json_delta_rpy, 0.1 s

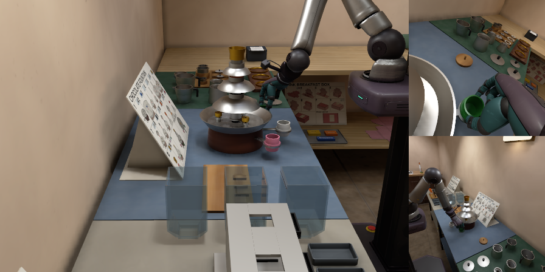R 431 -133 94, 25 7 -97, 24 -97 -1, 24, tips 15 19 124, 15 73 125, 6 45 63, -10 42 56, -22 41 51. Base. Camera 685 1435 642, -2 -92 -39, -100 2 -1

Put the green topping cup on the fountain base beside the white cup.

{"arm": {"position": {"x": 0.1, "y": -0.1, "z": -3.1}, "grip": 0.09}}
